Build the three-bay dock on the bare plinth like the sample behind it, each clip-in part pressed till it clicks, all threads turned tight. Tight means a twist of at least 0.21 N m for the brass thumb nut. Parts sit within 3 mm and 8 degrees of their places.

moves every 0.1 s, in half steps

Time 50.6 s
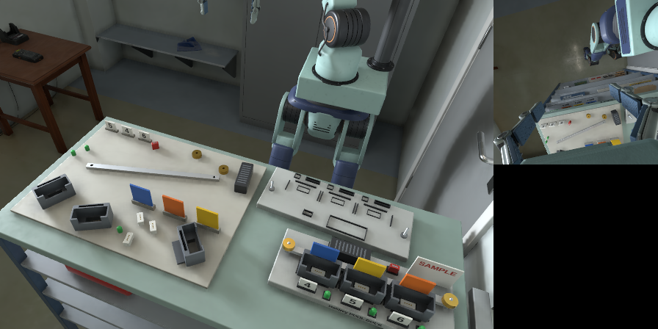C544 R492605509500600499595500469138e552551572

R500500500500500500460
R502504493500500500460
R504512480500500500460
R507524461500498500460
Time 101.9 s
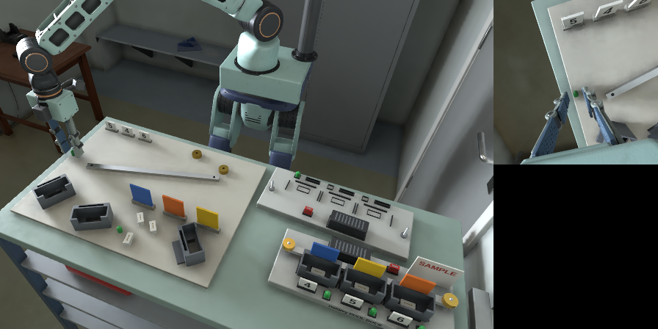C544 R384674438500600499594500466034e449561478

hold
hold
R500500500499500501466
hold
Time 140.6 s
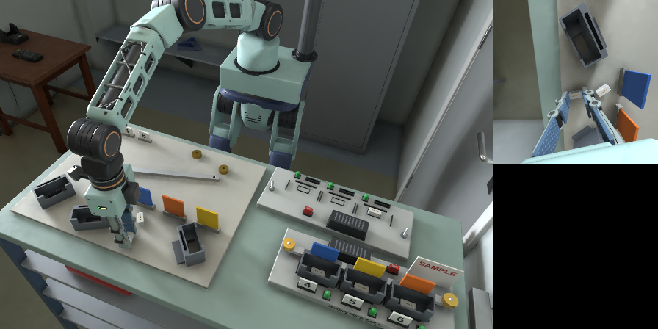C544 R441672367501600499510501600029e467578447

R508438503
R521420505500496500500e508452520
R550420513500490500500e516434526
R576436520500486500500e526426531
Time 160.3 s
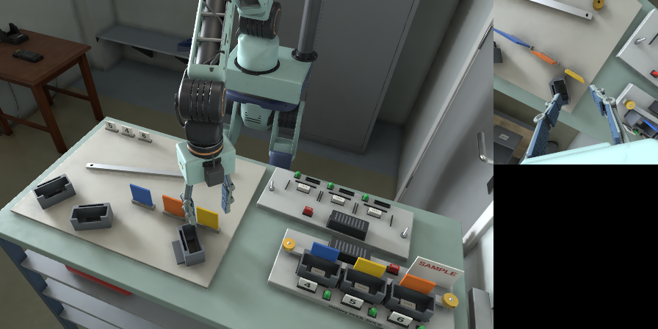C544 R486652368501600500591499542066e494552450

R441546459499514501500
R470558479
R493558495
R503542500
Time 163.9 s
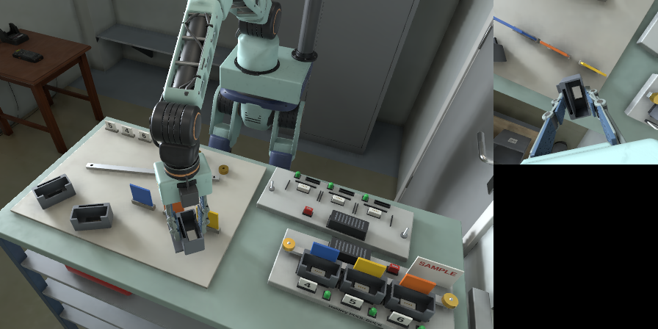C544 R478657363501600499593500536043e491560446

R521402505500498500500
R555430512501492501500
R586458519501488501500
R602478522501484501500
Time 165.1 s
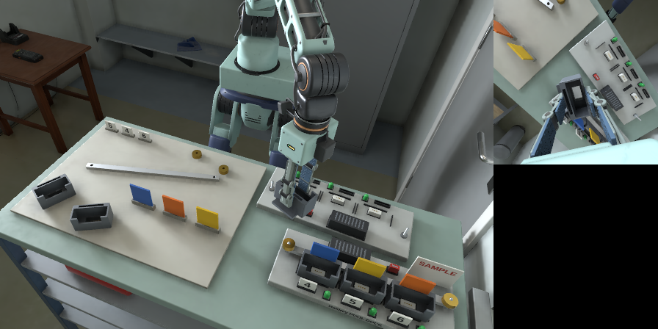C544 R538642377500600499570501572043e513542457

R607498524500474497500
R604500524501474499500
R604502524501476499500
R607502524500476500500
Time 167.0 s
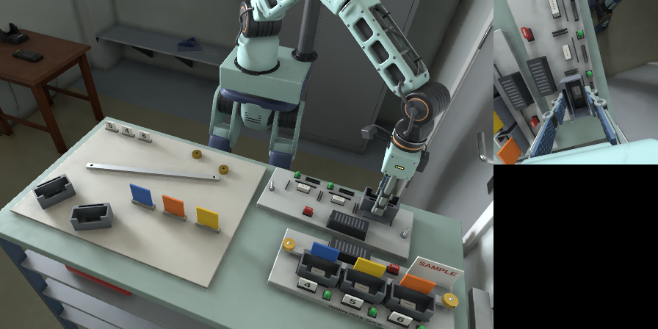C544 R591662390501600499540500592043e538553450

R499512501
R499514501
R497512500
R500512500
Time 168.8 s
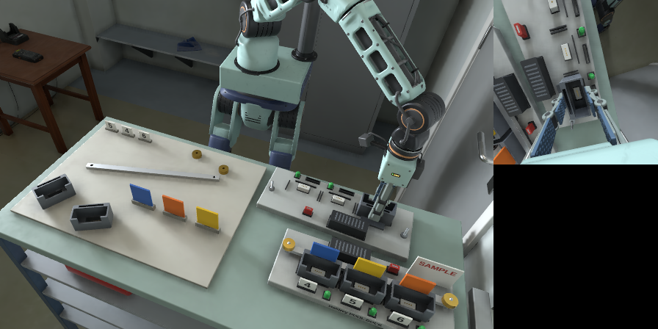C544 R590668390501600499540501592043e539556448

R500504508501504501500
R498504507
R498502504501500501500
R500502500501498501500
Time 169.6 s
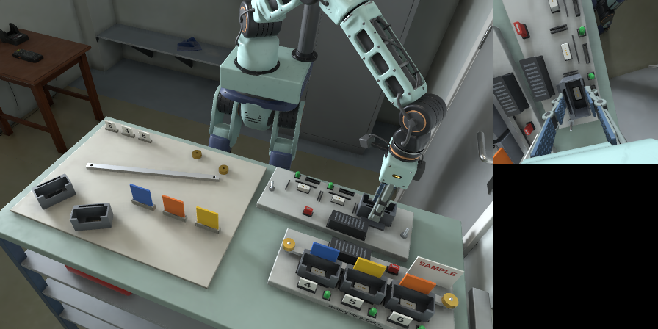C544 R591669390500600500538500592043e540557448

R496500501499502499500
R494500505499504501500
R497498506
R500500503501500501500
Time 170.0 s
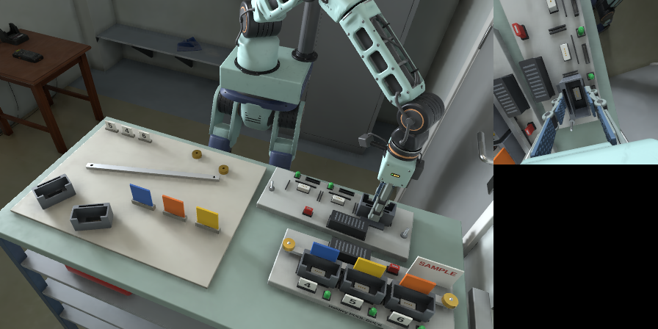C544 R590669390500600499540501592043e539555449

hold
R499500499
hold
hold
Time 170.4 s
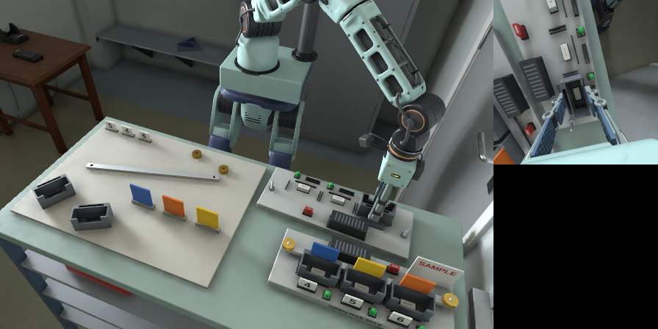C544 R590669390500600500540500592043e539556448

hold
R499500501500500500510
hold
hold
hold
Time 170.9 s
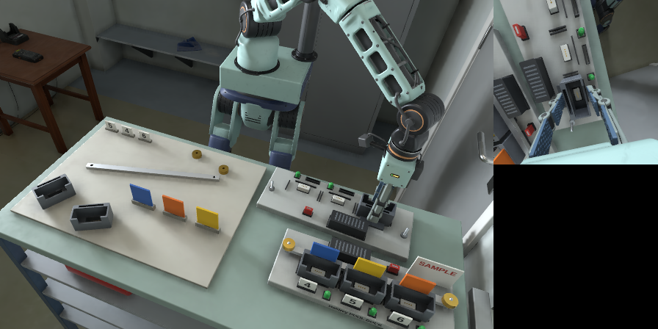C544 R590669390500600500540500592053e539556448

R501490499
R501474499
R497450500
R489426500
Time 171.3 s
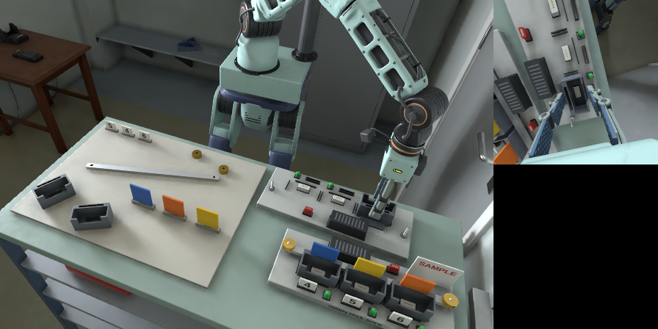C544 R590663390500600500540500592053e538553450

R463422501500506500500
R429438503500512500500
R404460505500518500513
R391476506500522500500
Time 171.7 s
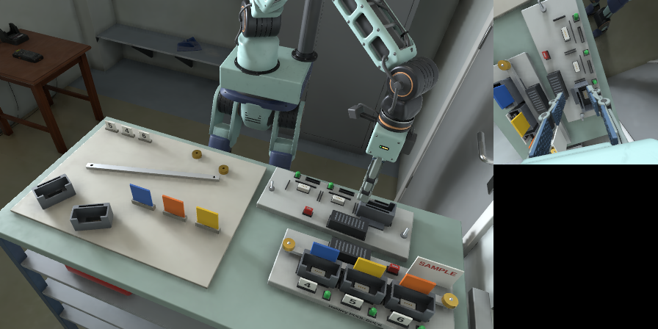C544 R577650391501600499547501588053e530543457

R388488505501526501500
R391496506501526501500
R389498504500528500500
R388498505500530500500
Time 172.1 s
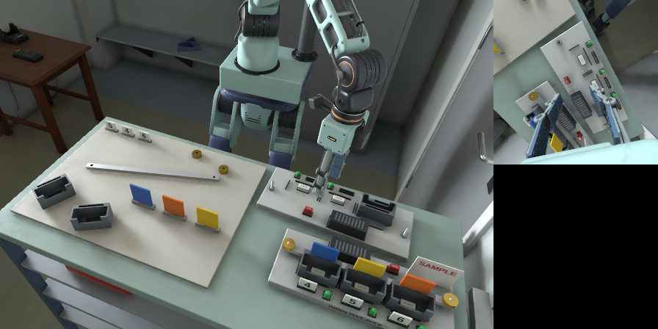C544 R553648392501600499563501577066e519537463

R388500505501534501500
R391500506501534501500
R389500504500534500500
R388500505500536500500
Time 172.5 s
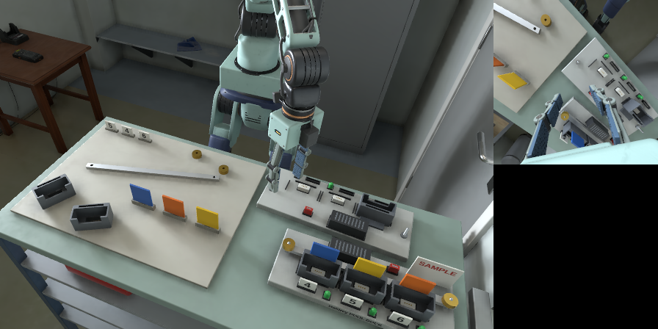C544 R528648393500600499581500559066e511533467

R389500504501538501500
R392500504501538501500
R391500503500538500500
R392500504500538500500
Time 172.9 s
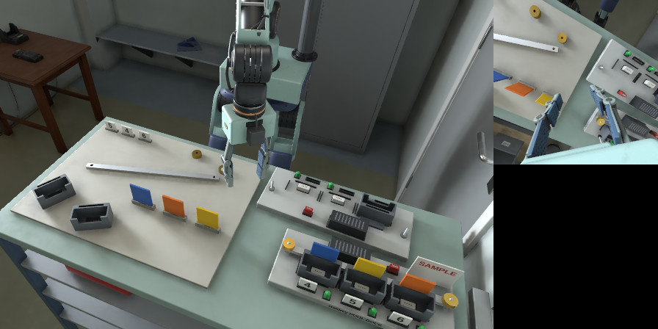C544 R504648393500600499594500534066e505533469

R391500506500538500500
R394502506500538500500
R395500504501538501500
R392500504500538503500
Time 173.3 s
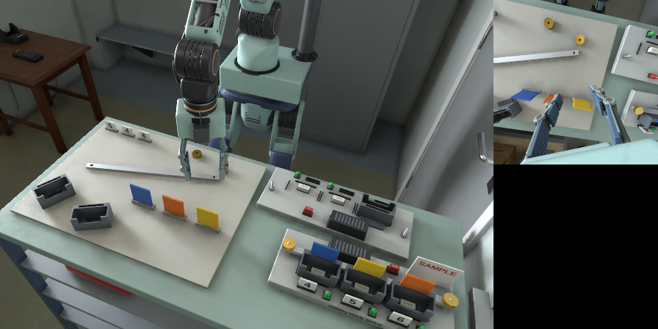C544 R481648394501600499600499506066e498534469

R392500504499538501500
R389500504500540500500
R389500504500538500500e455522490
R389502504501536501500e454526491
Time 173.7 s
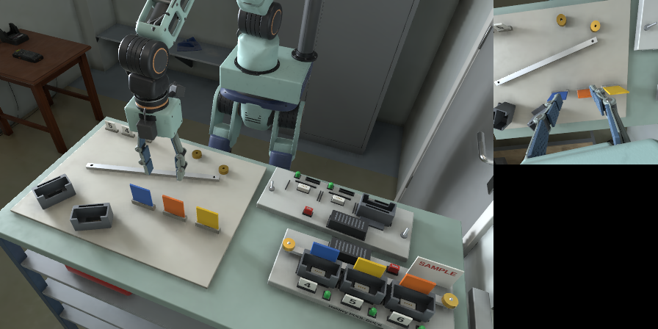C544 R457648395501600499597499476066e489538467

R389500507500536503500
R389500504499536501500
R387500504499534501500
R387502504500532500500
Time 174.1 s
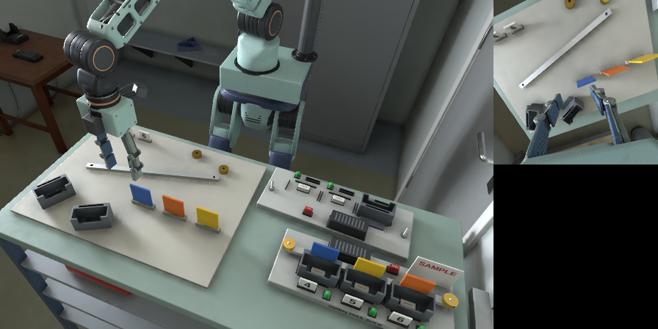C544 R433648396500600499588499452066e479546464

R389502504500530500500
R389504504499528501500
R389508504500526503500
R392514504500524503500
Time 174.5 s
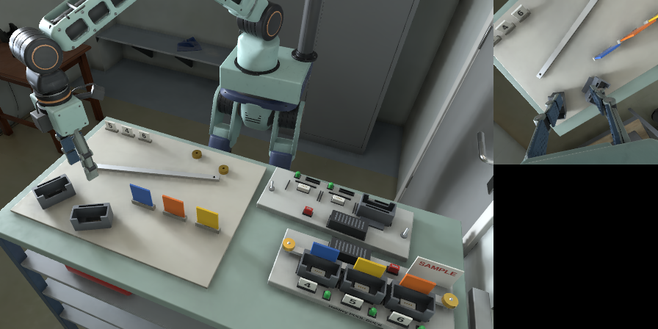C544 R409649397500600499575499434066e466559460

R397528503499522501500
R404544502499518501500
R428558501500512500500
R460564498499506501500
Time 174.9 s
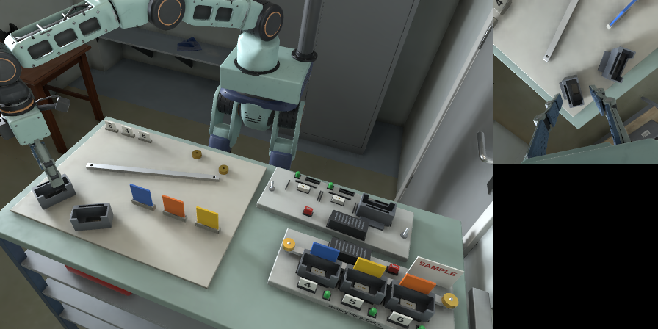C544 R389657398501600500566499425066e453582458

R485554498
R496538498
R497522500
R499508499
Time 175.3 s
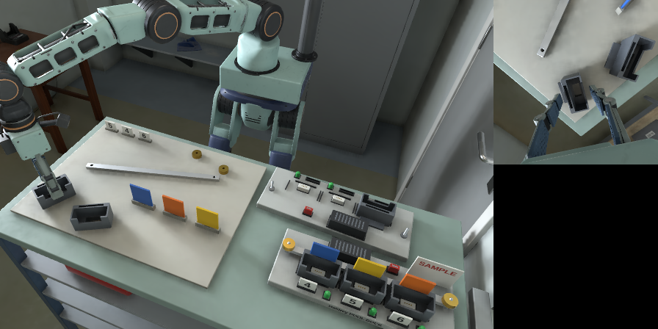C544 R387667398500600499565499424066e452586457

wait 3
R500500500
hold
hold
R501506501
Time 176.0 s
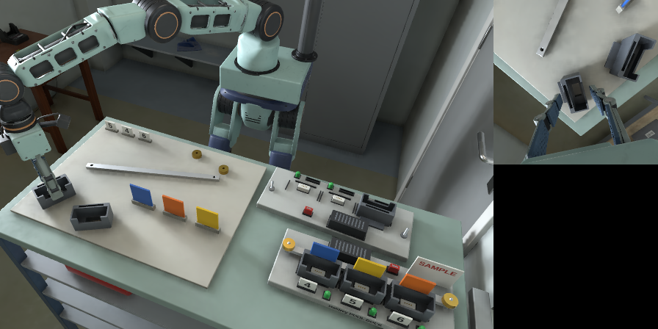C544 R387667398500600499565499424066e452586457

R500512503503498500500
R500518500
R500522500
R500518500
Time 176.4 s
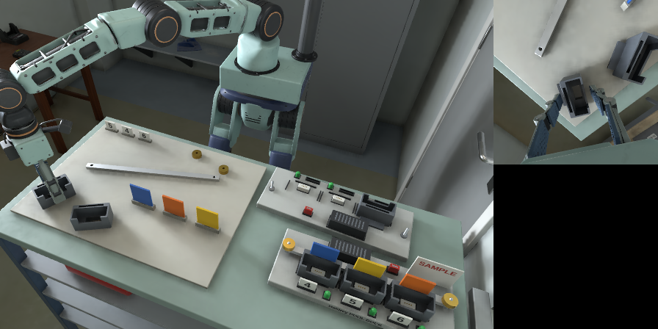C544 R387671398500600500566500425066e452588457

R500510500
hold
hold
R500500500
R500500500500500500460
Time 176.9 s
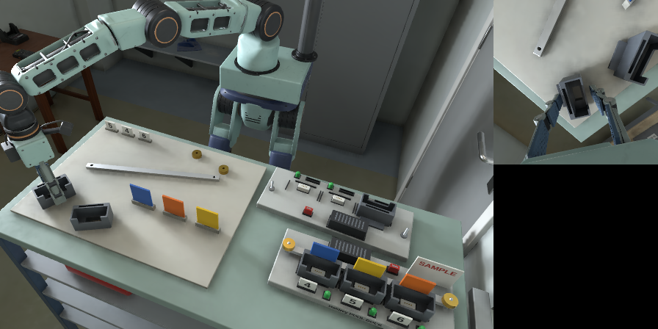C544 R387672398500600500566500425066e451589457

R500500500500500500460
R500500500500500500460
R500500500500500500460
R500500500500500500460
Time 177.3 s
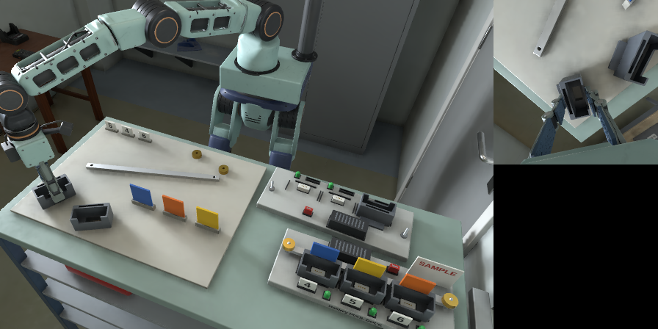C544 R387672398500600500566500425043e451589457

R500500500500500500490
R500500500500500500490
R500500500500500500490
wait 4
R500484500
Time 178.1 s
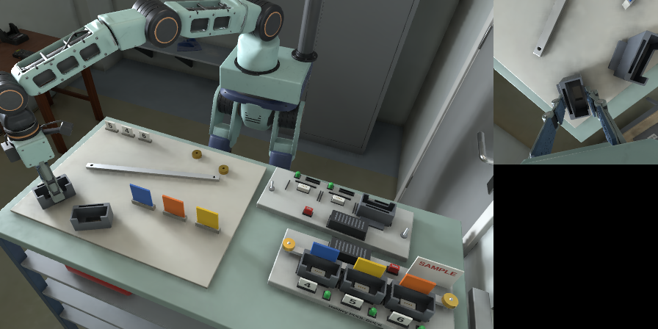C544 R387672398500600500566500425043e451589457

R501464501
R511438500500498500500
R527422500500496500500
R554420499500490500500
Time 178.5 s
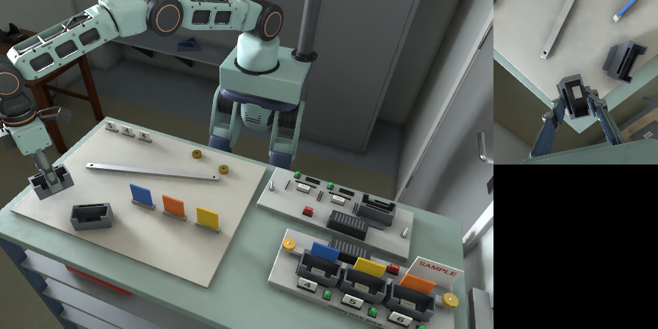C544 R389660398500600500567500425043e454580458

R581434502500484500500
R598456502500478500500
R606472500501474499500
R609486500501472499500
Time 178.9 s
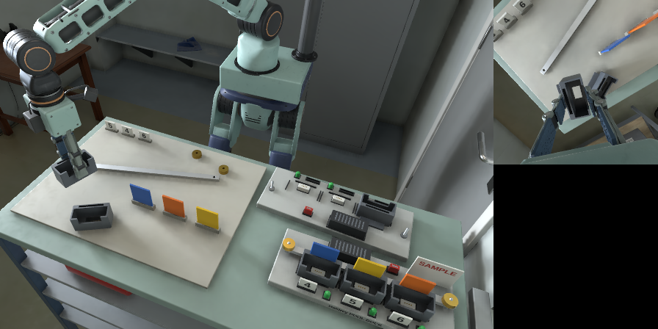C544 R409650398499600499577500437043e467557461

R609494500501470499500
R610498502501466499500
R610498502501464499500
R608500501501464499500
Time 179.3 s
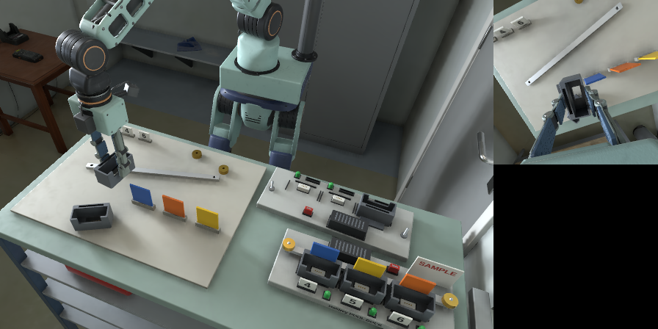C544 R433649398499600499591501458043e480544465

R606500500500464497500
R603500500500462497500
R599498501501462499500
R596498501501464499500
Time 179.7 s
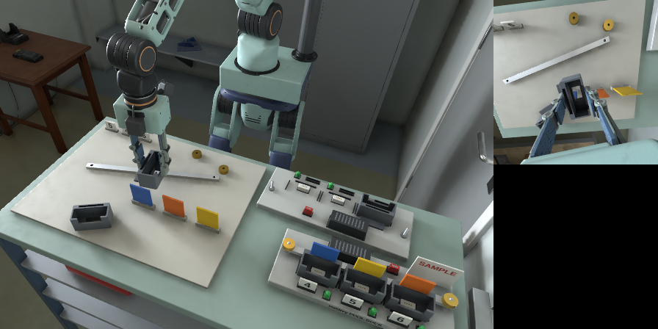C544 R455649399499600499599501485043e489537469

R598498500501462499500
R595500500500462500500
R595500500500462500500
R593500501501462499500
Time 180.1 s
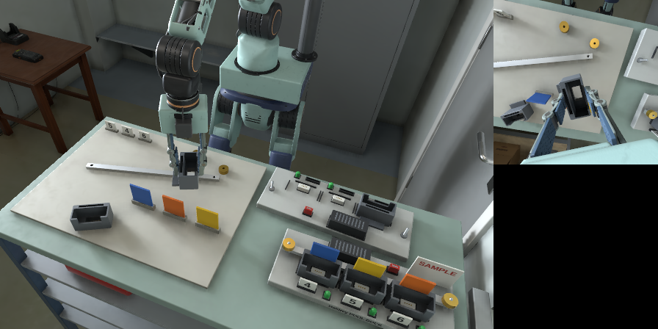C544 R476649399499600499599501513043e496533472

R595498500500464497500
R595500500499464499500
R595498500500462500500
R598500500501462499500
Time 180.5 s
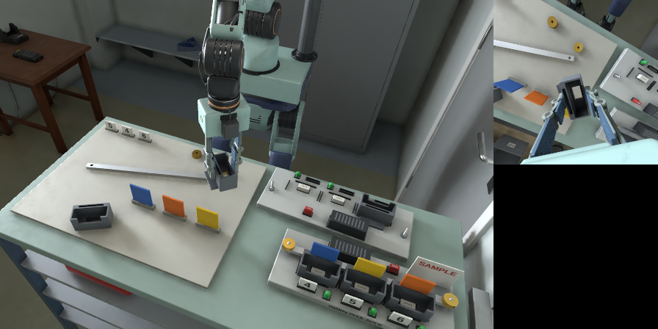C544 R497649399499600499592501540043e502531473

R598500500501462499500
R600500500499462499500
R603498500499464499500
R606500500500464500500
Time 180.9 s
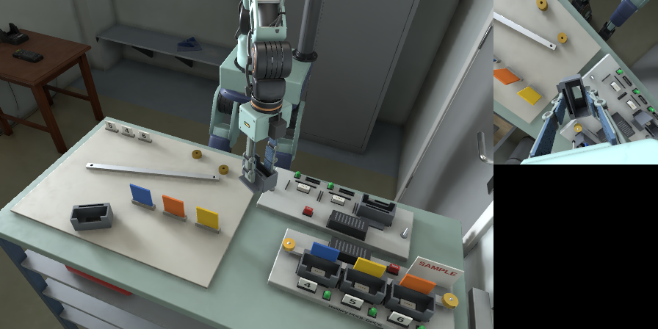C544 R519649399500600499577501564043e507531472

R608500499501464499500
R609500500500466497500
R609502500499468499500
R608504499500470500500
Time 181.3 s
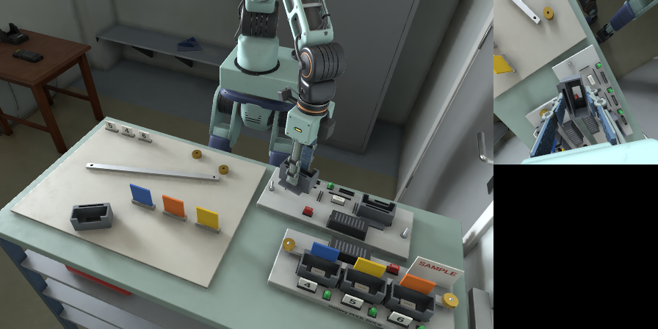C544 R543649399500600499558501582043e514533469

R609510500500472500500
R602518498499478499500
R592528499499482499500
R562542500499488499500
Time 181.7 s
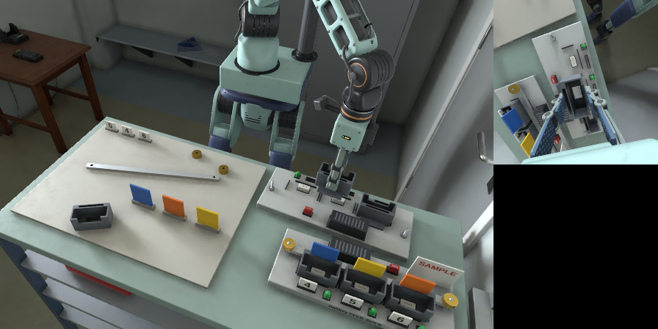C544 R565653399500600499542501591043e523538462

R533550500500494497500
R511542500500498497500
R501530499
R500516500
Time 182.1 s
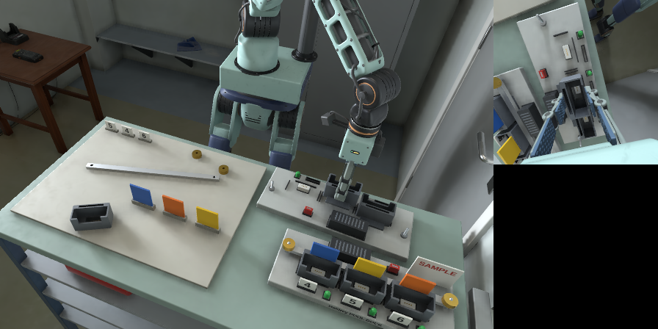C544 R569662399501600499540500592043e525542458

hold
hold
hold
hold
R499504501500498503500
